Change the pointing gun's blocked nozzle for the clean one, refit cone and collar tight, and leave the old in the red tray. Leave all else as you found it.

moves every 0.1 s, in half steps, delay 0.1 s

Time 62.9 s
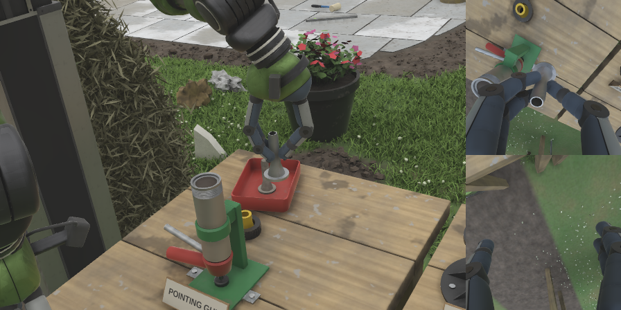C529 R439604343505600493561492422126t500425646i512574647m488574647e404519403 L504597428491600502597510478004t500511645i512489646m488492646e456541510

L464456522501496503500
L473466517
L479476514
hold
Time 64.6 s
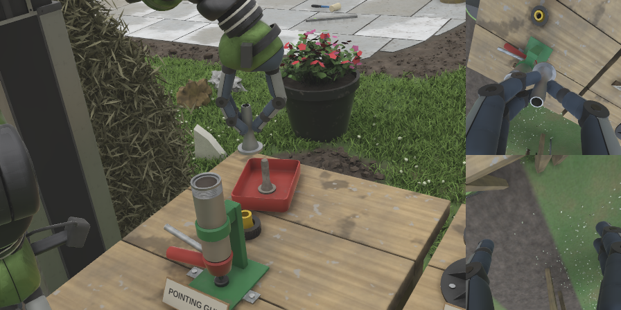C529 R439604343505600493561492422126t500425646i512574647m488574647e404519403 L496588431489599502598511481004t500511645i512489646m488492646e452543513

L406510459
L418520466
L444530477
L471528491
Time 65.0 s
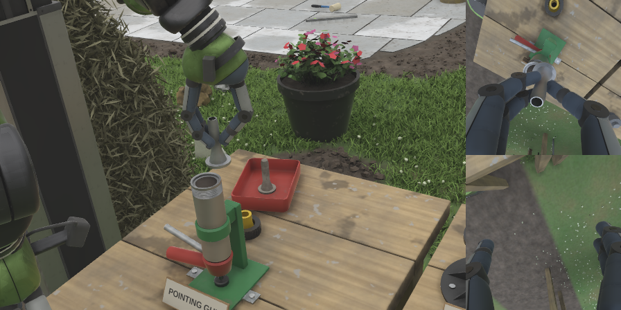C529 R439604343505600493561492422126t500425646i512574647m488574647e404519403 L482590425490599502598510481004t500511645i512489646m488492646e448543510

hold
hold
hold
hold
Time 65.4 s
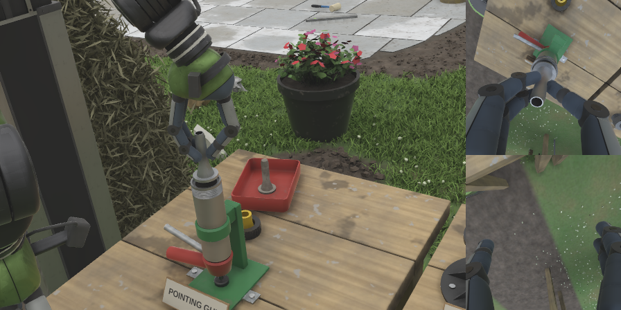C529 R439604343505600493561492422126t500425646i512574647m488574647e404519403 L478593423490599502598511481004t500511645i512489646m488492646e447542510

hold
L498504504
L498510504i500513494m500509496
L498516504
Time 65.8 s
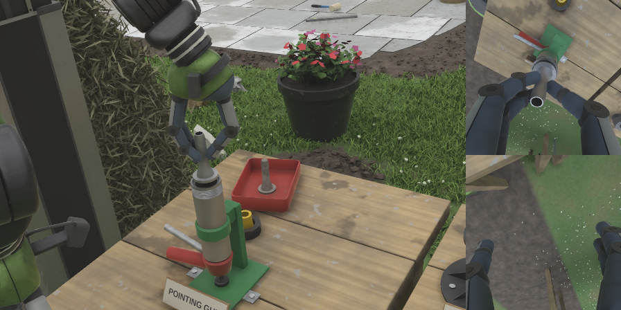C529 R439604343505600493561492422126t500425646i512574647m488574647e404519403 L478594423490599502598511481004t500511645i512489646m488492646e447542510

L499516502
hold
hold
hold
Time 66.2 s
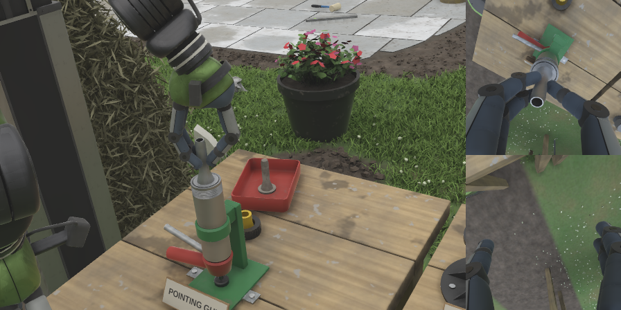C529 R439604343505600493561492422126t500425646i512574647m488574647e404519403 L478596423489599502598511481003t500511645i512489646m488492646e447542510

Lt500491496i500510496m500506497
L500498504t500497499i500503499m500502499
L500496504t500501500i500499500m500499500
Lt500502500i500498500m500498500
L501490503t500503500i500497500m500497500
L501482503t500504500i500496500m500496500
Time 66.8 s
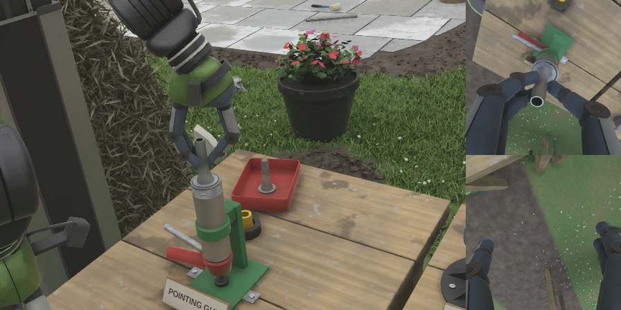C529 R439604343505600493561492422126t500425646i512574647m488574647e404519403 L478596423489599502598511481007t500513645i512487647m488491647e447543510

L501456503t500513500i500488500m500484500
L500432504i500488500m500485500
L500420509i500492500m500489500
L502424517
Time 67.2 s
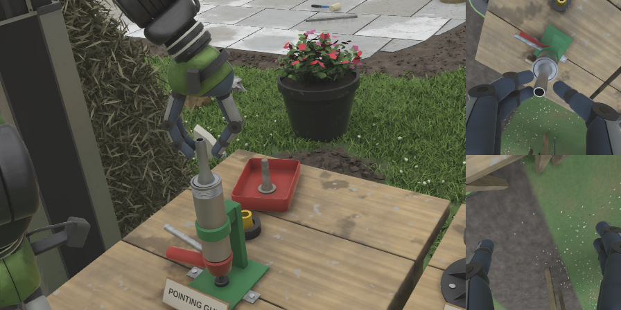C529 R439604343505600493561492422126t500425646i512574647m488574647e404519403 L478590423490599502598511481028t500524645i512477647m488479647e447542510

L511446540
L518472559
L521506575501502498500
L522536577
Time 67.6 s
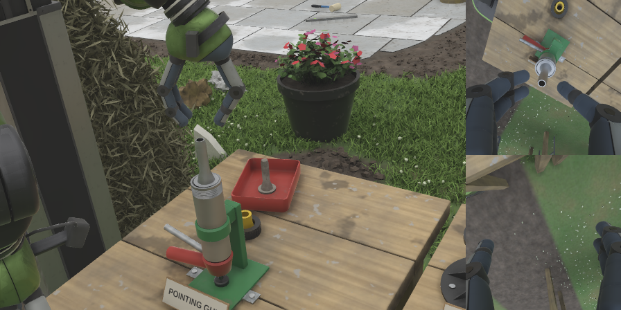C529 R439605343505600493561492422126t500425646i512574647m488574647e404519403 L480580428490599502598511481035t500527645i512474647m488474647e447543512

L521570572
L519594567
L517610561
L518616559499500497500
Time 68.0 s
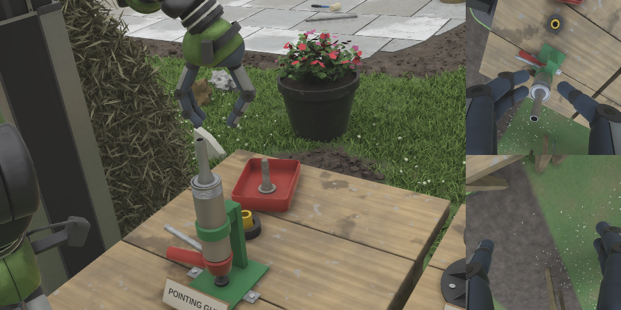C529 R439604343505600493561492422126t500425646i512574647m488574647e404519403 L483590440490600502597510480035t500527645i512474647m488474647e446547524

L517618559
L517618561499502497500
L516618560
L517618559
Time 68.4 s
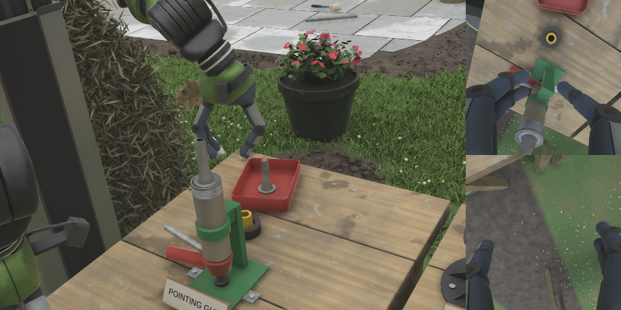C529 R439604343505600493561492422126t500425646i512574647m488574647e404519403 L486609449491600502598509480035t500527645i512474647m488474647e444549533

L515618553
L513616548
L509602534499502497500
L505582521
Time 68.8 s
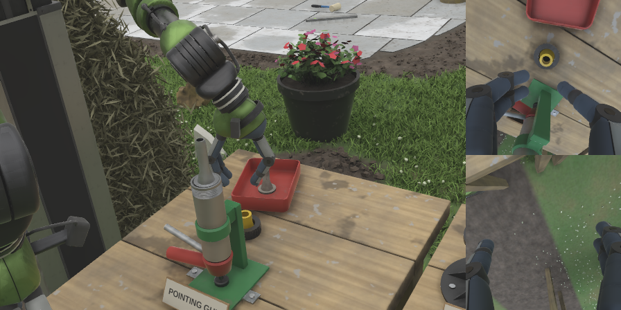C529 R439604343505600493561492422126t500425646i512574647m488574647e404519403 L489629458491600502597509479035t500527645i512474647m488474647e443550537

L502550510
L500524504498500499500
hold
hold
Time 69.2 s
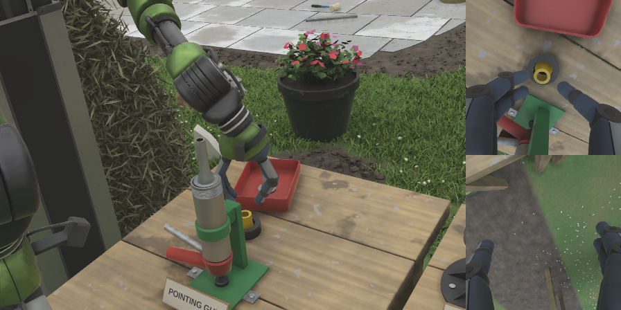C529 R439604343505600493561492422126t500425646i512574647m488574647e404519403 L490640460492600502597508478035t500527645i512474647m488474647e443550536

hold
L495522502t500498500i500502500m500502500
L491544500t500497499i500503499m500503499
L493556501t500498500i500504500m500503500
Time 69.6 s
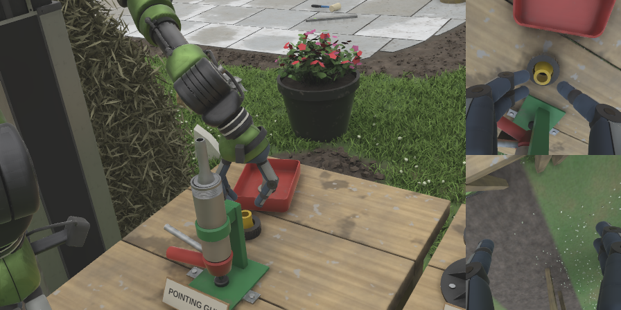C529 R439604343505600493561492422126t500425646i512574647m488574647e404519403 L489642460492600502597508479034t500526645i512475647m488475647e443550536

L496550500t500496500i500505500m500505500
L499532502t500497501
Lt500496500i500505500m500505500
Lt500496500i500505500m500505500
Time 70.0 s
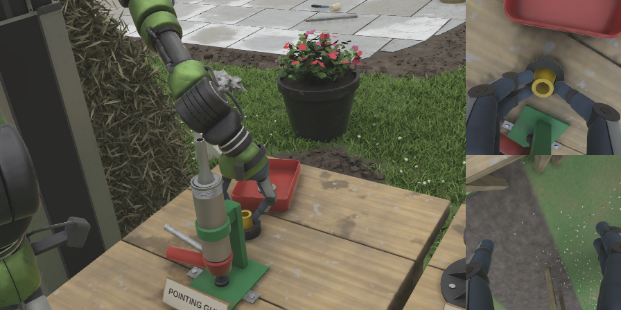C529 R439604343505600493561492422126t500425646i512574647m488574647e404519403 L489650460492600502597508478025t500522645i512480647m488480646e445549531

L498500504t500495500i500505500m500505500
Lt500501500i500505500m500505500
Lt500498499i500502499m500502499
Lt500494497i500504498m500503498
Lt500490497i500505498m500504498
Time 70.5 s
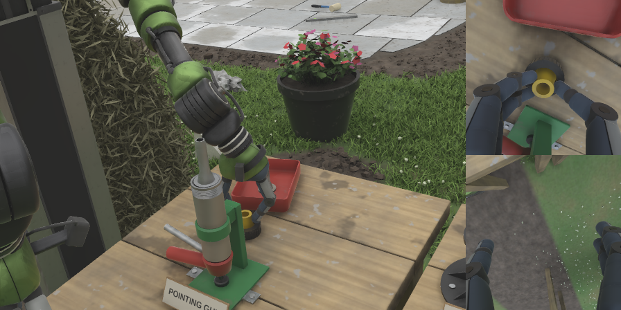C529 R439604343505600493561492422126t500425646i512574647m488574647e404519403 L489650460492600502597508478020t500521645i512484647m488483647e445549531

hold
Lm500505498
L501492503t500493498i500506498
L501482503m500506498
L501466503
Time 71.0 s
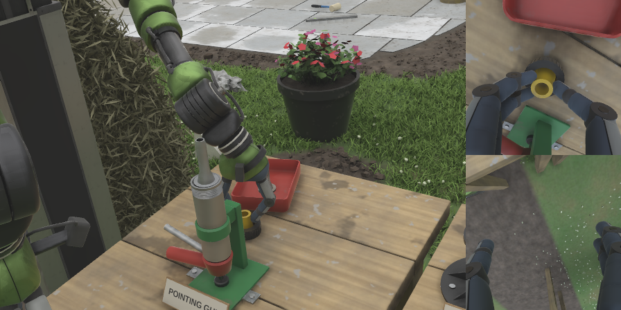C529 R439604343505600493561492422126t500425646i512574647m488574647e404519403 L489650460492600502597508478018t500519645i512483647m488483646e445549531

L499450502
L499426502
L498398504
L499374502
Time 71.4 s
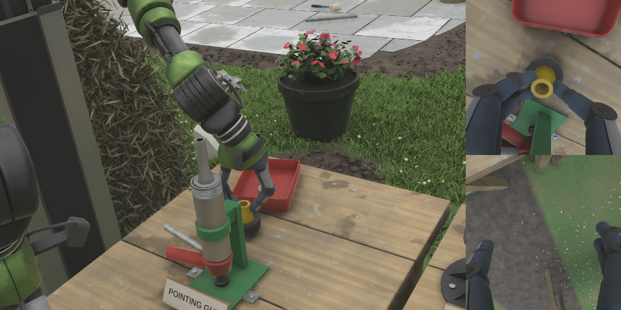C529 R439604343505600493561492422126t500425646i512574647m488574647e404519403 L489643460492600502597508479018t500519645i512483647m488483646e444550535

L497362501500498500500
L497358494
L494358486
L491362475
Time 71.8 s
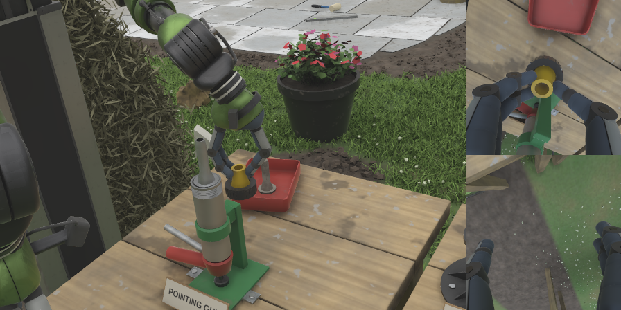C529 R439604343505600493561492422126t500425646i512574647m488574647e404519403 L489621460493600501598507479018t500519645i512483647m488483646e441550541

L487364461
L483368450
L480372440
L478376434502498501500
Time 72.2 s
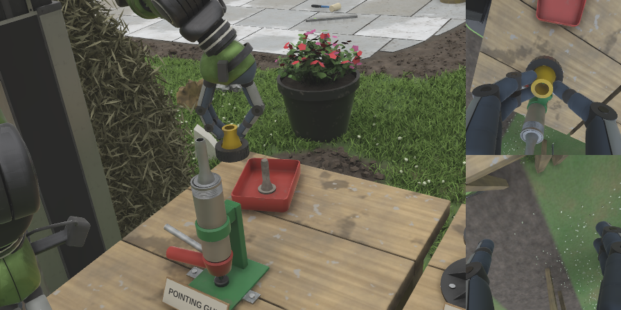C529 R439604343505600493561492422126t500425646i512574647m488574647e404518403 L487598454493600501598507479018t500519645i512483647m488483646e442550537

L476378431
L475386428
L475398423
L473424418
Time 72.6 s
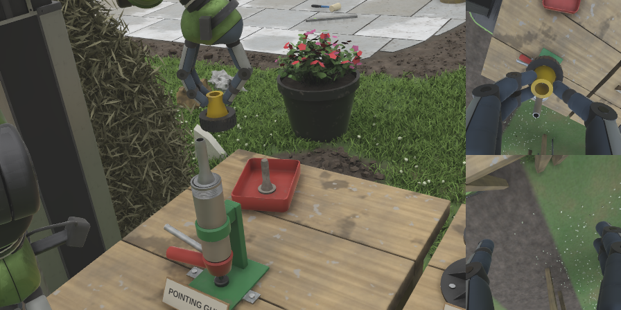C529 R439604343505600493561492422126t500425646i512574647m488574647e404519403 L483578442493600502598508480018t500519645i512483647m488483646e445547524

L471458414
L474496425
L481526447
L490536472497498501500
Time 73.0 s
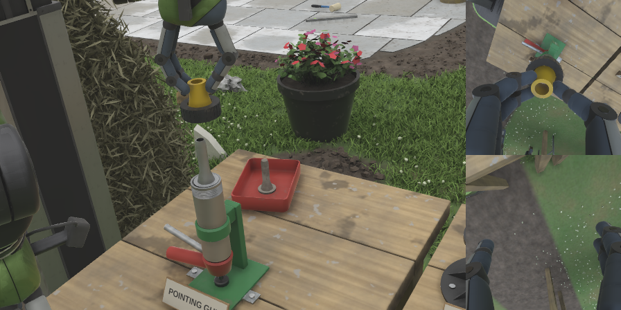C529 R439604343505600493561492422126t500425646i512574647m488574647e404519403 L479569428492600502598508480018t500519645i512483647m488483646e447542509

hold
L498512499
hold
hold
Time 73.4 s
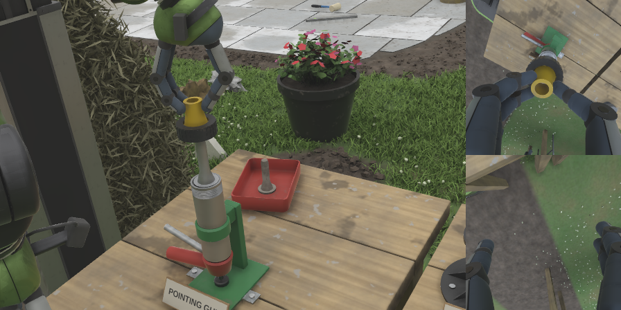C529 R439604343505600493561492422126t500425646i512574647m488574647e404519403 L477574424492600501598508481018t500519645i512483647m488483646e447541508

hold
L501512503
L502526501
L503544504
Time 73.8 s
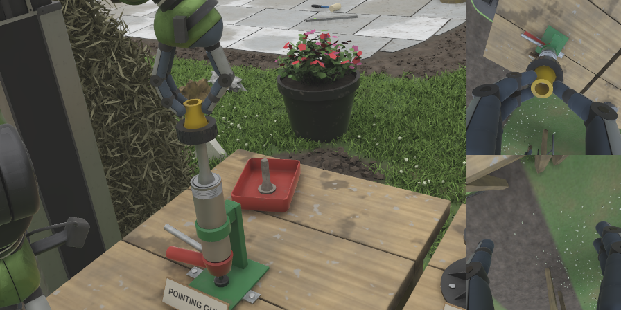C529 R439604343505600493561492422126t500425646i512574647m488574647e404519403 L477575424492600501598508481018t500519645i512483647m488483646e447541508

L501554503
L501560503
L501562503
L501558503
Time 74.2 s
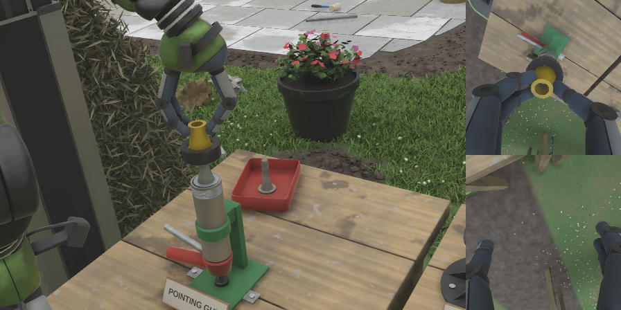C529 R439604343505600493561492422126t500425646i512574647m488574647e404519403 L478584423492600501598508481018t500519645i512483647m488483646e446542509

L500552504
L500542504
L500532504
L498526504
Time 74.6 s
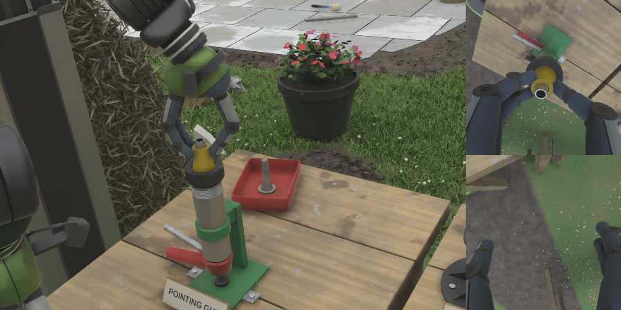C529 R439604343505600493561492422126t500425646i512574647m488574647e404519403 L478593424492600502598508481018t500519645i512483647m488483646e446543511

L498520504
L498514504
hold
hold
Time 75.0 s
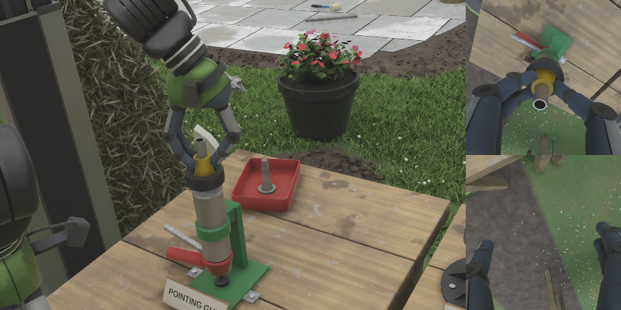C529 R439604343505600493561492422126t500425646i512574647m488574647e404519403 L478597424492600501598508481018t500519645i512483647m488483646e446543511

hold
Lt500497499i500504499m500503500
Lt500499500i500501500m500501500
Lt500502500i500498500m500499500
Lt500503500i500497500m500497500
Li500497500m500497500
hold
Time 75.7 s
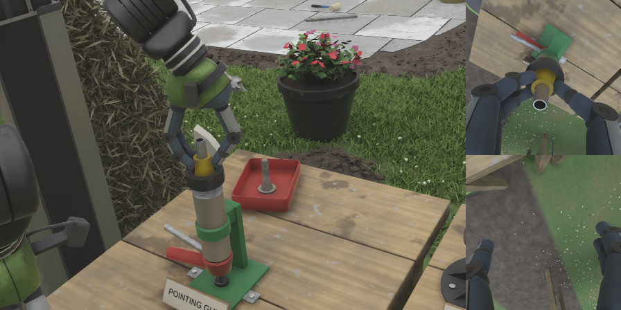C529 R439604343505600493561492422126t500425646i512574647m488574647e404519403 L478597424492600501598508481022t500521645i512482647m488482646e446543511

L501498503i500497500m500498500
Lt500501500m500498500
hold
hold
Lm500499500
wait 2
Lt500509501i500491500m500491500
L498496504501498498500t500517501i500483500m500483500
